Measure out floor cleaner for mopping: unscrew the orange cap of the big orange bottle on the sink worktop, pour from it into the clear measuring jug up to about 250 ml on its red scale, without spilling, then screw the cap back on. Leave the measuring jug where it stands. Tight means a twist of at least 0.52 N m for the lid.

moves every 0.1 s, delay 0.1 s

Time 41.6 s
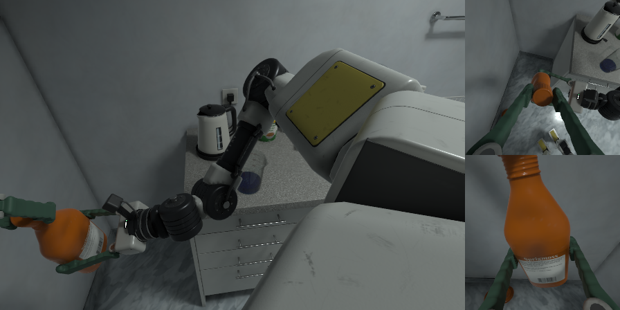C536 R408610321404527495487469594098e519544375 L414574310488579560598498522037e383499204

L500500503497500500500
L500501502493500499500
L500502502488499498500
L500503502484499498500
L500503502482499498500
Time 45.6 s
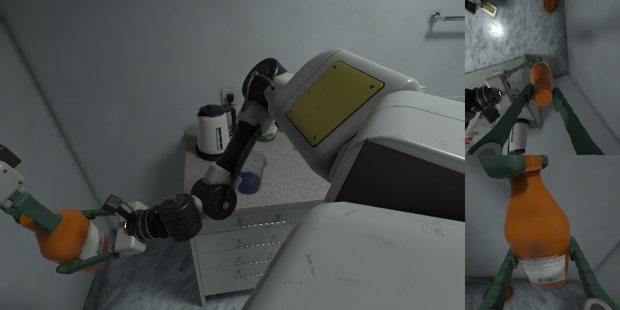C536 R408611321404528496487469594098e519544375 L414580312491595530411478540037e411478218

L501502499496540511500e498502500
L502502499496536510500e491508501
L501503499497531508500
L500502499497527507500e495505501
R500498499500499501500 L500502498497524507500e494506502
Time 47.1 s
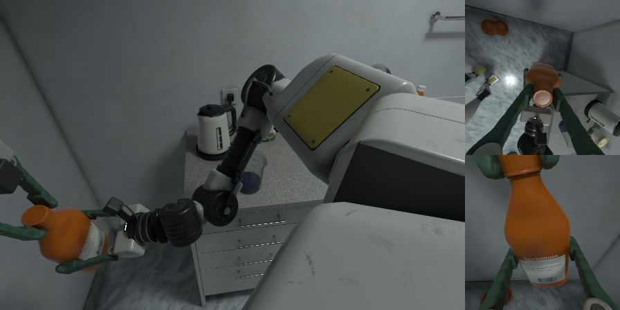C536 R408610322403525500492469595098e519547374 L414580312492595531491469594038e409480218

R501498501
hold
hold
L500500499500499500524
hold
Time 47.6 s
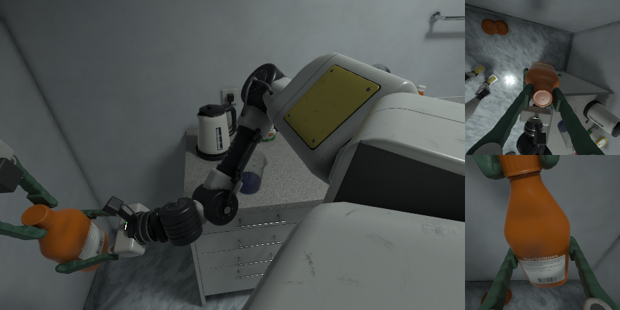C536 R408610322403526499491469595098e519546374 L414580312492595530489469594037e409480218

hold
hold
hold
hold
hold
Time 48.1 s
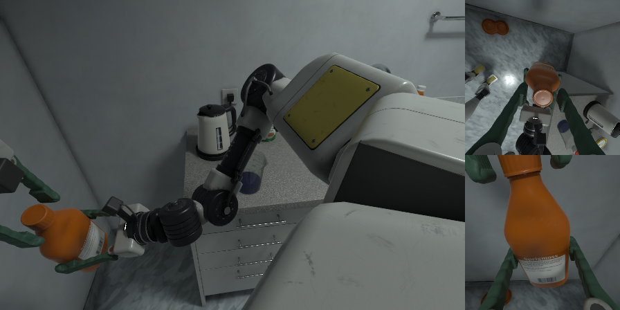C536 R408610322403526500491469595098e518547374 L414580312492595530489469594062e408480218

L501496499
L501491497
L501483495
L502476492e498492488
R502497504501501500500e499496500 L503472490e496492487
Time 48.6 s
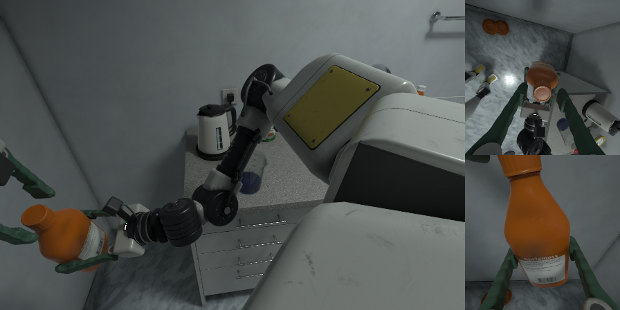C536 R408610322403526500491469595098e518547374 L414573310492595531489468594062e408477214

R504495511501503500500e501494500 L503471490e501489486
R508493521502505501500e510494503 L502476492e503490489
R513490531503507501500 L502484494e500495493
R517487541503509502500 L502491498
R520484547504511502500 L501497500
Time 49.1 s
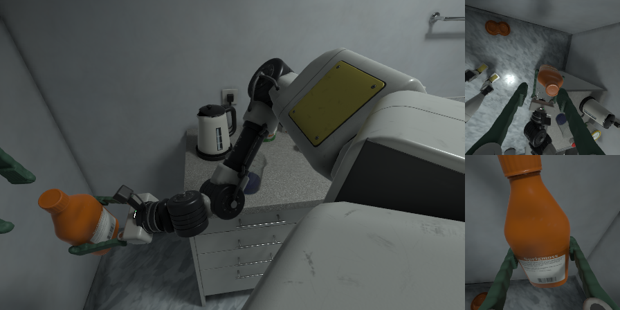C536 R413607336404524511502465594098e526543376 L415562307492595531489468594062e408474210

R523482549504512502500e527488505
R524481548504512502500e524485503
R525480547504513502500e521483502
R528479546503513502500e522484501
R530480545503513502500
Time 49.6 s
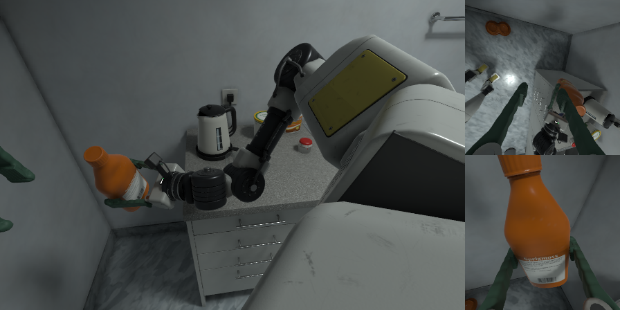C536 R427597362408520534524460588098e540535378 L415562307492595530489469594062e409474210

R531479545503512502500
R533479543503512503500
R535480542503513503500
R537481540502513502500
R537481539501512502500
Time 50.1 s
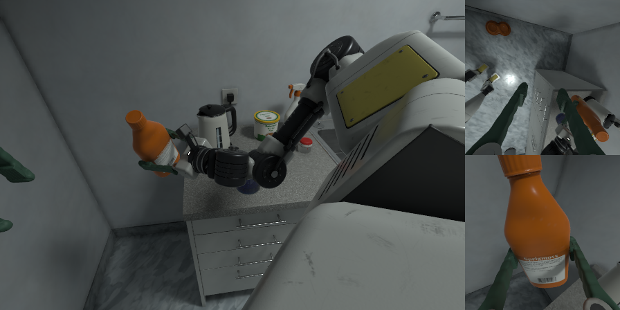C536 R446586385418515556545457578098e562533377 L416562307492595531489469594062e409474209

R539482538501513503500
R541483536502513503500
R543484535501513503500
R545485534500513503500
R546487532500513503500
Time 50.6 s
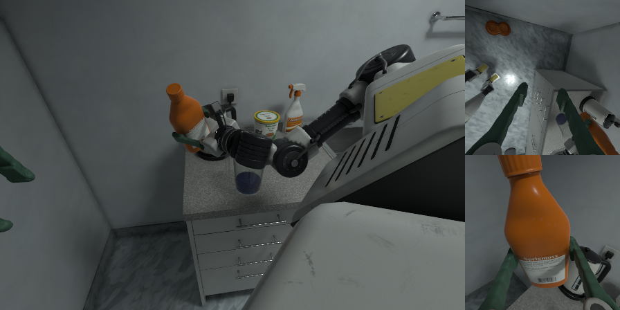C536 R468578405433511574565459564098e587539370 L415562307492595531489469594062e409474209

R547490530500512503500
R549492529500513504500e545539468
R550494527499513504500e538537468
R551497525499513504500e532533468
R552501523499513504500e527527469
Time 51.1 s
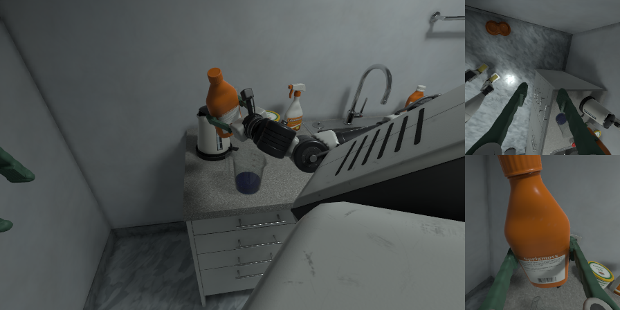C536 R495575421453509588581465547098e610559353 L415562307492595531489469594062e409474209

R552505521498513504500
R553507520497513505500 L500499499
R553511517497513505500
R552515515497513505500e513514478
R551519513496513505500e510511482
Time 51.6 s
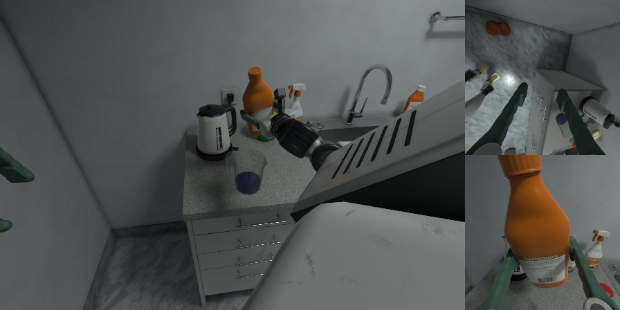C536 R524581432474511596593475528098e621569338 L415562307492595531489469594062e409474209

R549523510496513505500e509511481
R548527507495513505500
R547530505495512505500
R544533504495512506500
R542537502494511506500
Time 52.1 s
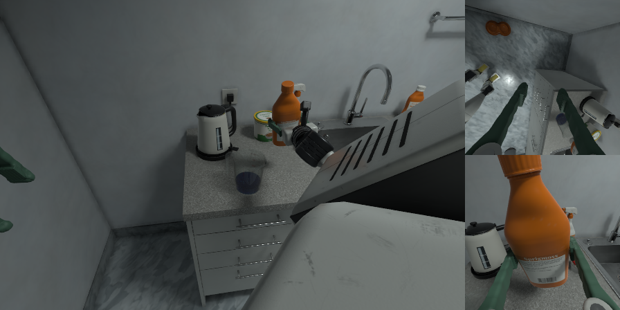C536 R550598436495519598599487507098e625576327 L415562307492595531489469594062e409474209

R539539500494511506500
R537541497494511506500e503508487
R532541496494509506500e501509490
R527540496494508505500
R519536496495506504500
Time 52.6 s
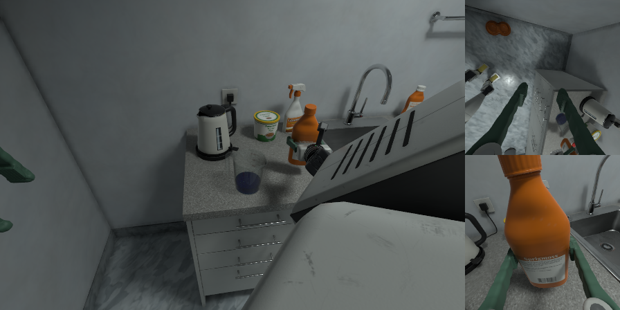C536 R569621435510530595599498490098e626582320 L415562307492595530489469594062e409474209

R512529497497504503500
R506521498
R502514498499501500500
R500508498
R500503499
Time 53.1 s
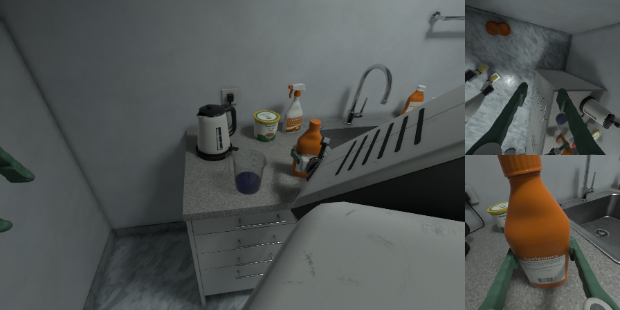C536 R573632435513533593599500486098e625586319 L415562307492595530489469594062e409474209

hold
hold
hold
hold
R500499500
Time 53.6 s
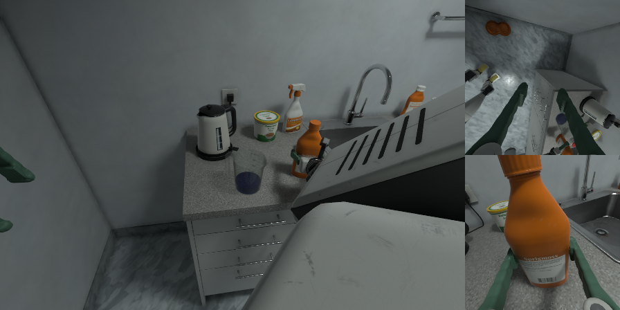C536 R573632435513534593599500486098e625586319 L415562307492595530489469594062e409474209

hold
hold
hold
hold
hold
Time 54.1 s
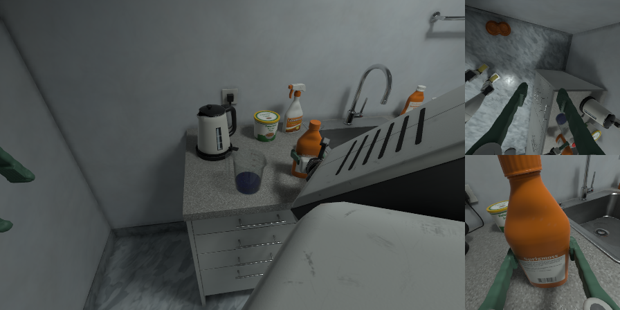C536 R573632435513534593599500486098e625586319 L415562307492595530489469594062e409474209

hold
hold
hold
R500500500500500500526
hold
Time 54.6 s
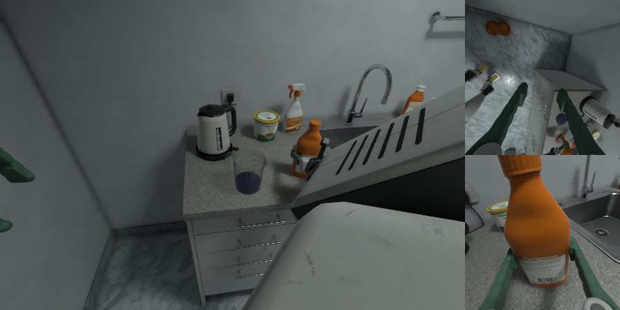C536 R573632435513534593599500486098e625586319 L415562307492595531489469594062e409474209

hold
hold
hold
hold
R500500498
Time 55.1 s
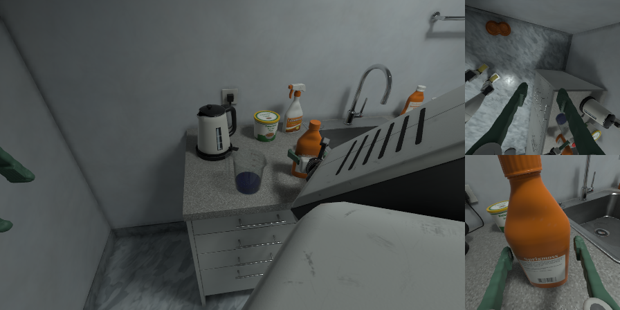C536 R573632435513534593599500486124e625586319 L415562307492595531489469594062e409474209

R499500495
R498499490
R498497483
R497494477
R496490472
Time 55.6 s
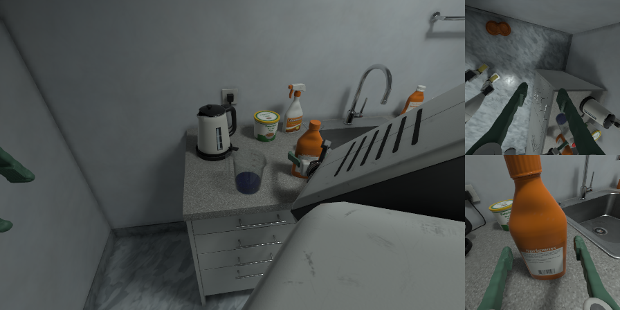C536 R572631428513534593599500486124e626586316 L415562307492595530489469594062e409474209

R495487470
R496483470
R496480472
R497481475
R497483480
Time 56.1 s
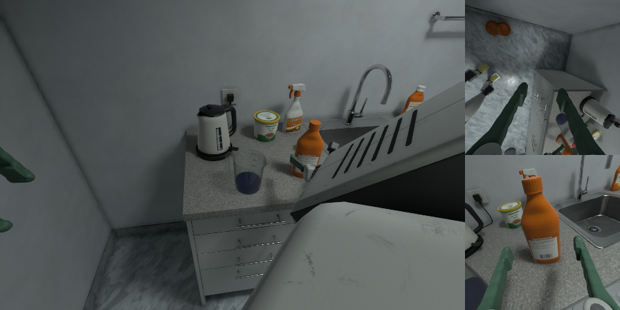C536 R569621412513534593599500486124e627590308 L415562307492595530489469594062e409474210

R498487487
R500492493
hold
R500499499
R500500500
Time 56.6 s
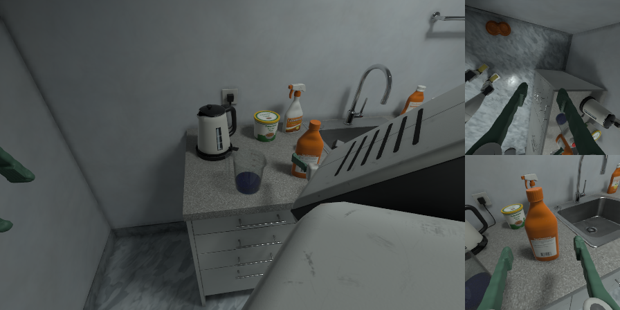C536 R569618408513534593599500486124e626594304 L415562307492595530489469594062e409474210

hold
hold
hold
hold
hold
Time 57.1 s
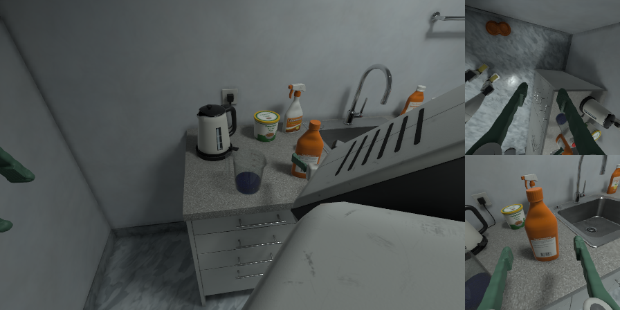C536 R569618408513534593599500486124e626594304 L415562307492595531489469594062e409474210

R499500501
hold
R500500500
hold
hold
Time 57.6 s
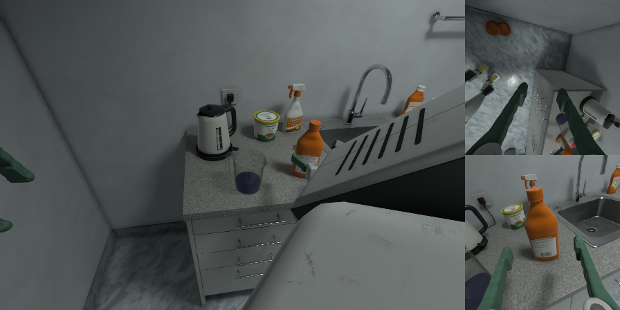C536 R569618408513534593599500486124e626594304 L415562307492595531489469594062e409474210

hold
hold
hold
hold
hold
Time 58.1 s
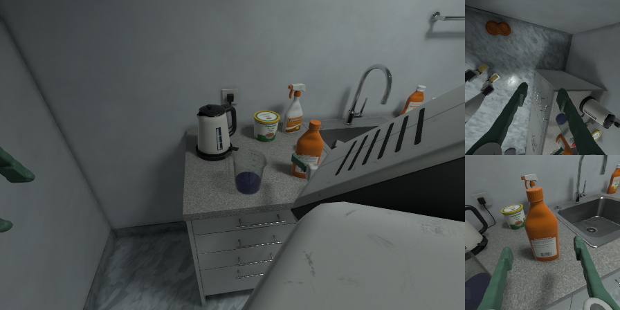C536 R569618408513534593599500486124e626594304 L415562307492595531489469594062e409474210

hold
hold
hold
hold
hold
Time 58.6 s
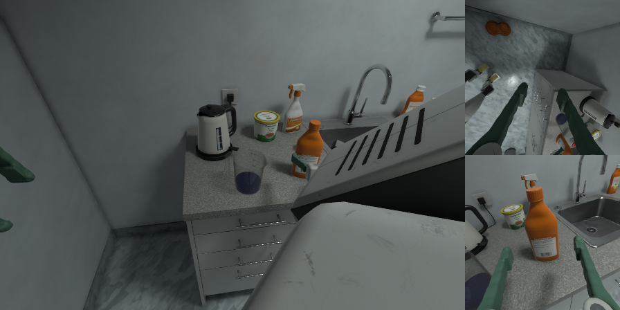C536 R569618408513534593599500486124e626594304 L415562307492595531489469594062e409474210

hold
hold
hold
hold
hold
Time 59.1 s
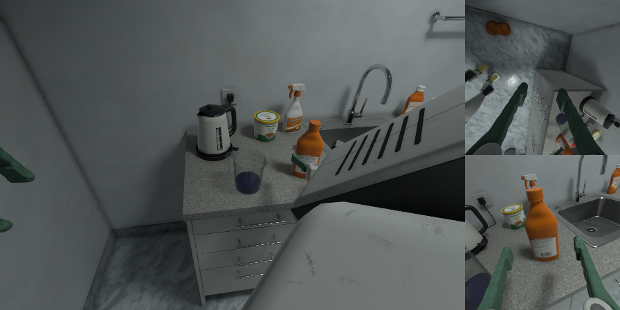C536 R569618408513534593599500486124e626594304 L415562307492595531489469594062e409474210

done
